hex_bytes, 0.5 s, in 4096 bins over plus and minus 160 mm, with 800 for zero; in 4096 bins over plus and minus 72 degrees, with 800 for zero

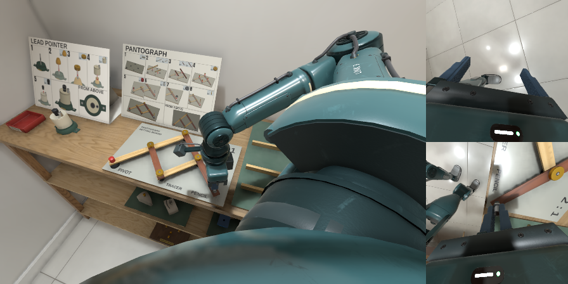R 3 499 315, -1 100 1, -14 -1 99, 12. L -297 878 -157, -8 82 -56, -65 38 66, 110. Base. Head -48 46. Camera 1425, 0 72 69, 100 0 0

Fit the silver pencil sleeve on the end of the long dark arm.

7F47FC87E80C810801FFF800800800800800800000800800800800800
